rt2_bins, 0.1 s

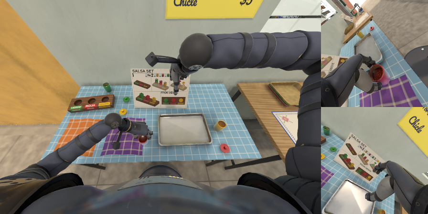R 466 -62 395, 0 0 -100, 100 3 0, 72, tips 15 3 124, 24 89 125, 6 91 125, -10 40 66, -21 38 60. L 335 101 105, 0 0 -100, -9 100 0, 48, tips 15 -14 124, 24 -78 126, 6 -76 125, -10 -41 57, -22 -41 52. Base. Head 0 55. Camera 123 -1 719, 57 0 -82, 0 -100 0

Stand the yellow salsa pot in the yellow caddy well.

0 131 114 117 128 128 128 78 128 125 128 128 130 128 128 128 128 128 128 128 128 128 128 133 136 134 128 128 142 168 128 128 128 128 128 128 128 128 128 128 128 128 128 128 128 128 128 128 128 128
